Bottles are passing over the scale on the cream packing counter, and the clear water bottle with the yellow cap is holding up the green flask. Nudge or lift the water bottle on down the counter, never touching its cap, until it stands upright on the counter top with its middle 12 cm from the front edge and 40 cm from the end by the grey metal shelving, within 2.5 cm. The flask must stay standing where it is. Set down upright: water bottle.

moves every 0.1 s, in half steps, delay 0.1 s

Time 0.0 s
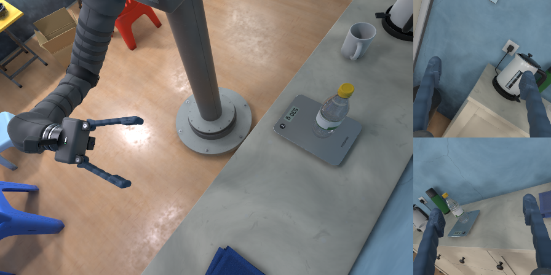C563 R444615299597507478477533409124e370648387 L604625541591507459463467413124e471657551

hold
R509500504501500503500
R524502511500500507500
R552504522500502514500
R584506535501502524500
R611506546501502532500
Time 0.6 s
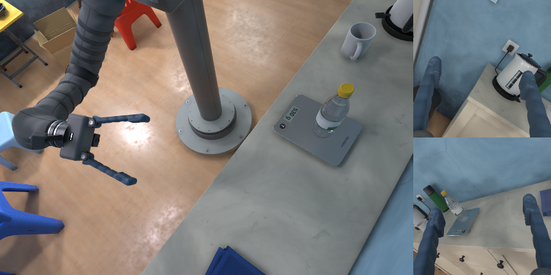C563 R448615301597512478475532409124e370647387 L603625541591507459463467413124e471657551

R628506552501502536500e488472456
R635508556501502539500e490462434
R637508557501504539500e495450409
R637508557501504539500e502434382
R637508560501502539500e518414354
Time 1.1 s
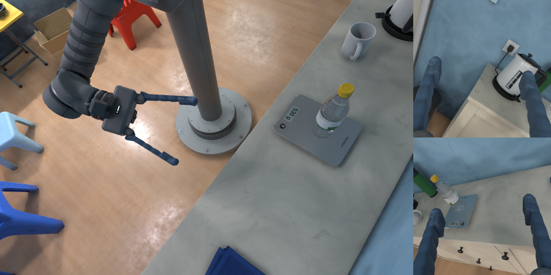C563 R472616310591534477467527409124e368642378 L604625541591507459463467413124e471657551

R638506558500502540500e536388330
R637506560500502540500
R615506550500504533500
R581504533500504526500
R551504521501502517500
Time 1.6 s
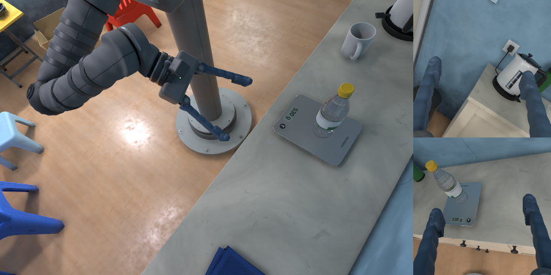C563 R502618323577559476459516410124e375619345 L604625541591507459464467413124e471657551

R536502514501500513500
R536502514501500510500e531410451
R535502513501500510500e535412456
R530502510501502510500e540440464
R528502508501502510500e551478469
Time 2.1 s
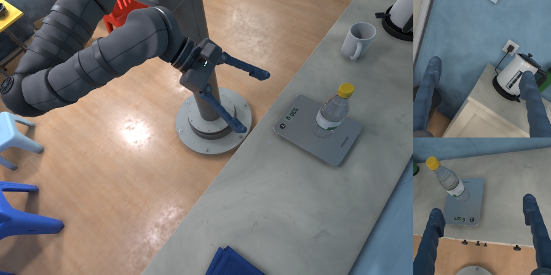C563 R510618327571566475457513411124e383598331 L604625541591507459463467413124e471657551

R539504513501502513500e583530468
R557504522501500517500
R571504529501500520500
R583502537501500524500
R599502545500502529500
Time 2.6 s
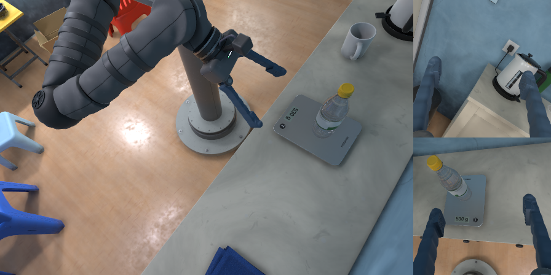C563 R520620330564573475455509411124e401602324 L604625541591507459463467413124e471657551

R617502554501502532500e716478480
R627500558499502528500e702446490
R622498555499500521500e669428500
R599498542e618434505
R570500528500500504500e575450506
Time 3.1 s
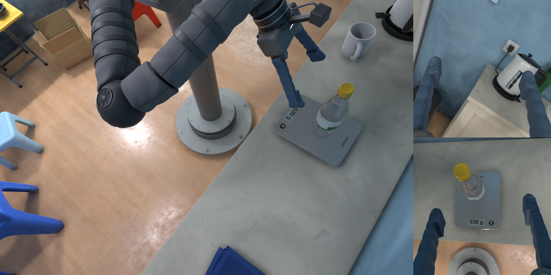C563 R541620340550583475453501412124e441598320 L604625541591507459464467413124e471657551

R540500516
hold
hold
hold
hold
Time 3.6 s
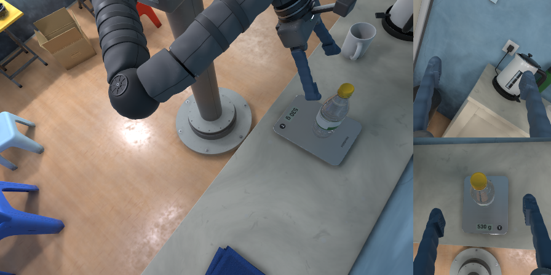C563 R550620343548584475453500412124e450592321 L604625541591507459463467413124e471657551

R501502498
R505514496e498496499
R512532493e497496498
R522566488e496500500
R534596481500500500476e502518504
R544620476e507528507
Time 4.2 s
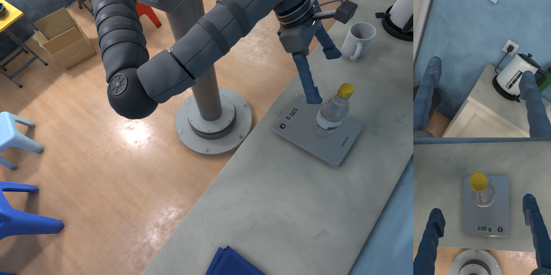C563 R552624343548584475453500412124e450592321 L604625541591507459463467413124e471657551

R551628473e516542513
R551618473
R545602474
R536576481
R526552486
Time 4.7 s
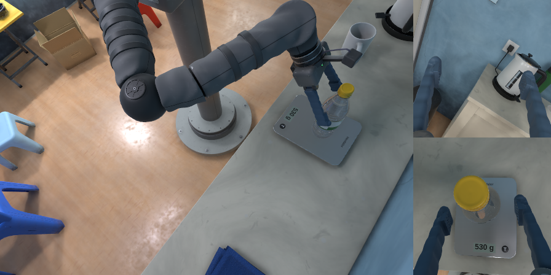C563 R561648337547584475453500412100e453599323 L604625541591507459463467413124e471657551

R515530491
hold
hold
R500500500500500500460
R500500500500500500460
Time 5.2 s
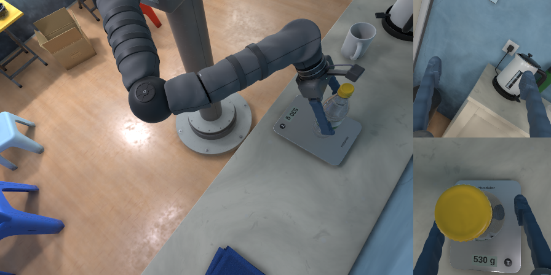C563 R565655335548584475453500412100e455603324 L604625541591507459463467413124e471657551

R500500500500500500460
R500500500500500500465
hold
hold
hold
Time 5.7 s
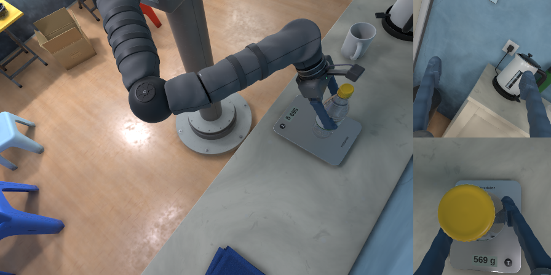C563 R565655336548584475453500412062e455603324 L604625541591507459463467413124e471657551

hold
hold
hold
R500486500
R500470500
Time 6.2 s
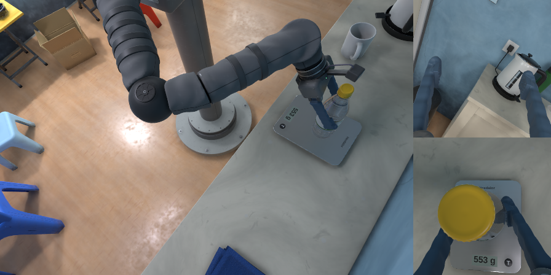C563 R565655336548584475453500412061e455603324 L604625541591507459463467413124e471657551

R500456500
R502450501
R500460500
hold
hold
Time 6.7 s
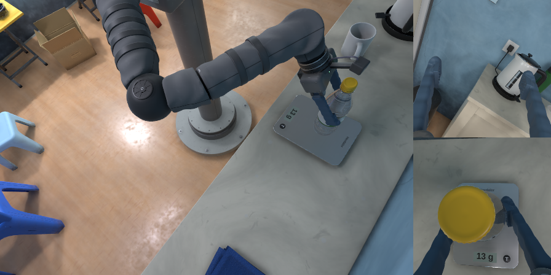C563 R565648335548584475453500412061e455600324 L604625541591507459463467413124e471657551

hold
hold
R490496493500502500500
R476496482500504500500
R449498460500510500500
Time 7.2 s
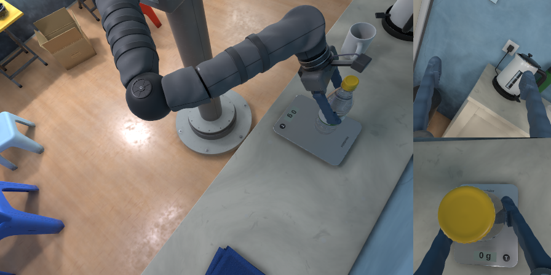C563 R565647335548584475453500412061e455599323 L604625541591507459463467413124e471657551

R426498441500514500500
R407498426500518500500
R397498417500520500500
R392498413500522500500
R388496411499522502500
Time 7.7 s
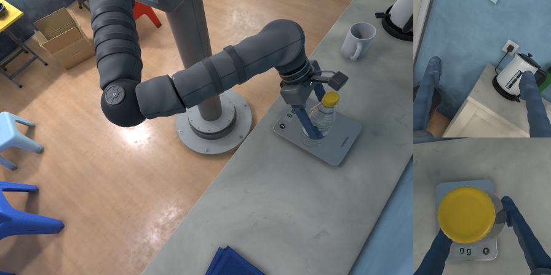C563 R551647324545584470445500417061e441598320 L604625541591507459463467413124e471657551

R388496411499522502500
R388496411499522502500
R390498412500522500500
R392504413500520500500
R402522420500518500500
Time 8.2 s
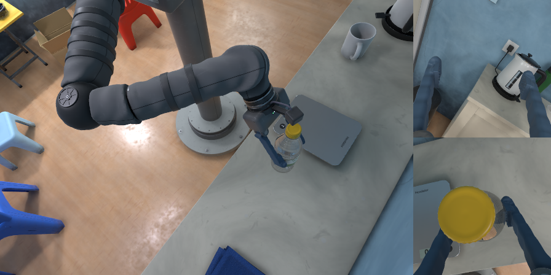C563 R530647307541584464434500425061e419595319 L604625541591507459463467413124e471657551

R414544430499514502500
R440554452
R465554473
R485542490
R494528498
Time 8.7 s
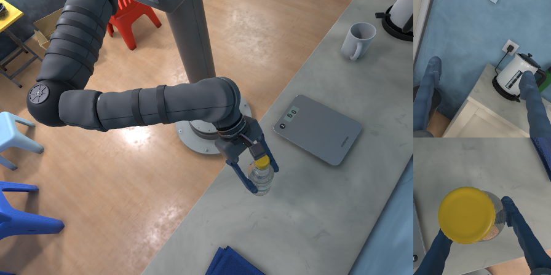C563 R513654293537584460426500432061e405594321 L603625541591507459463467413124e471657551

R499514502
hold
hold
hold
R500502500501500498529
hold
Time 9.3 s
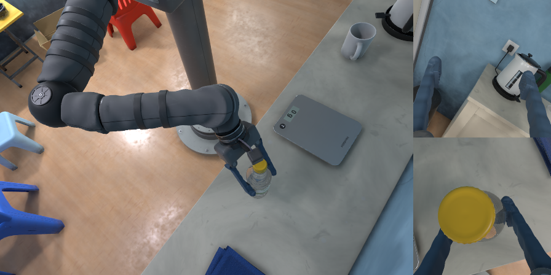C563 R512659292536584460426499432061e405595321 L604625541591507459463467413124e471657551

hold
hold
hold
hold
R498494503500500500534
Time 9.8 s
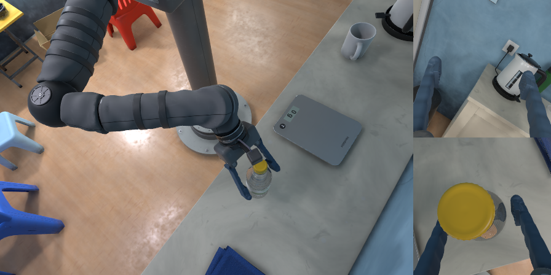C563 R512659292537584460426500432090e405595321 L604625541591507459463467413124e471657551

R493486507
R485466516
R474442529
R465418539
R458404547
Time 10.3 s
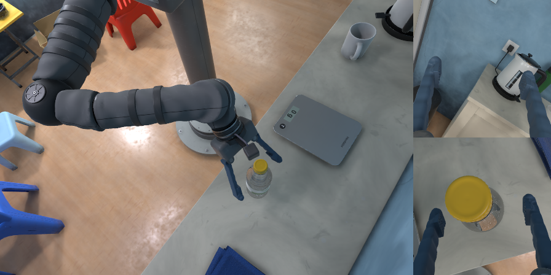C563 R510655295537584460426500432124e403593322 L604625541591507459463467413124e471657551

R455398547
R455400547
R461414542
R472434532
R481458521
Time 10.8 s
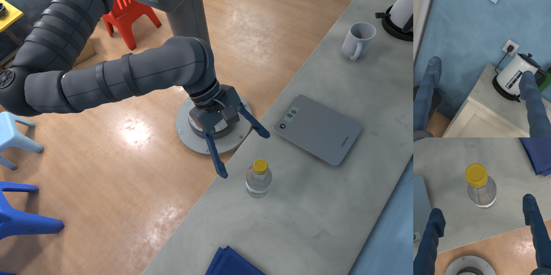C563 R502635304537584460426500432124e394585323 L604625541591507459463467413124e471657551

hold
hold
hold
hold
hold
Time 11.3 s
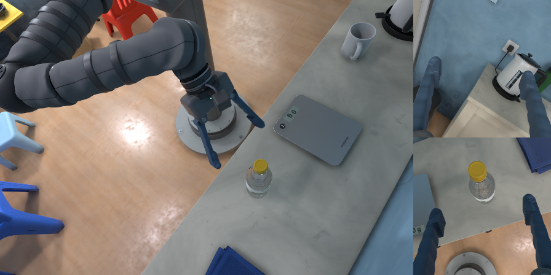C563 R499630307537584460426500432124e392583324 L604625541591507459463467413124e471657551

R500500500
hold
hold
hold
hold
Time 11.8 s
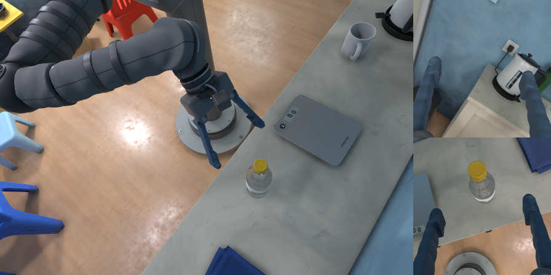C563 R499630307537584460426500432124e392583324 L604625541591507459463467413124e471657551

hold
hold
hold
hold
hold
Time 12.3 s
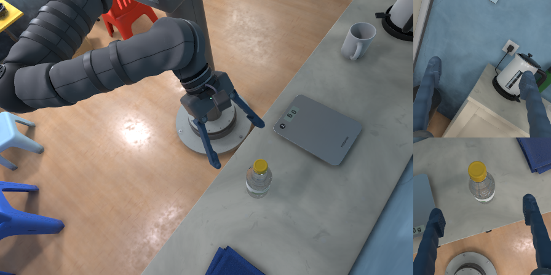C563 R499630307537584460426500432124e392583324 L604625541591507459463467413124e471657551

done
